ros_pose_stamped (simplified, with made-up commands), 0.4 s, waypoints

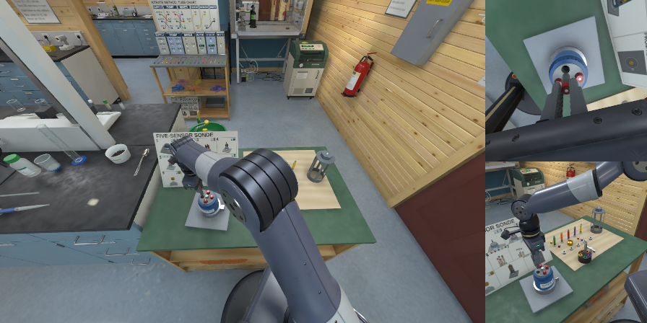R 214 544 197, 0 -1 -100, 89 45 0, 13. Base. Head 33 49. Camera 6 199 774, 56 36 -75, 54 -84 0
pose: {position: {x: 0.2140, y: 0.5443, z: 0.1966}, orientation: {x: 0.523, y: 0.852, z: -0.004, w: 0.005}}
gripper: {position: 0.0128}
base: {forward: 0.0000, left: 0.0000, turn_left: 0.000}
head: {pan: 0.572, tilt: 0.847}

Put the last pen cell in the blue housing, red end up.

pose: {position: {x: 0.2126, y: 0.5473, z: 0.1789}, orientation: {x: 0.523, y: 0.852, z: -0.002, w: 0.002}}
gripper: {position: 0.0000}
head: {pan: 0.570, tilt: 0.847}
